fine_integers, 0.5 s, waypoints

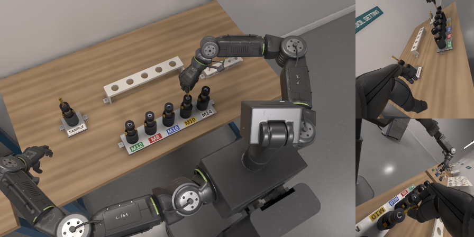R 462 -42 223, 0 0 -100, -25 97 0, 0, tips 13 30 104, 13 48 106, 6 37 57, -9 35 51, -18 34 46. L 444 564 202, 0 0 -100, -70 71 0, 51, tips 13 -8 105, 20 -71 105, 5 -71 106, -8 -34 56, -18 -33 50. Base. Camera -79 367 1284, 38 -26 -89, -48 -87 5
46187,-4239,22321,-3998,31139,13,1,1252,2990,10436,1334,4769,10560,559,3734,5668,-870,3491,5093,-1793,3363,4593,44423,56434,20166,11970,-29040,44,5110,1288,-758,10489,2010,-7112,10539,473,-7145,10586,-808,-3384,5557,-1794,-3290,4982,0,0,0

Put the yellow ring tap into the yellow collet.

46185,-4464,20138,-3995,31138,2,0,1405,3594,10310,1385,4199,10374,558,3733,5678,-878,3493,5109,-1820,3358,4597,44423,56417,20178,11970,-29042,38,5131,1256,-711,10488,2009,-7095,10538,470,-7161,10588,-808,-3384,5568,-1773,-3296,4929,9,2,0
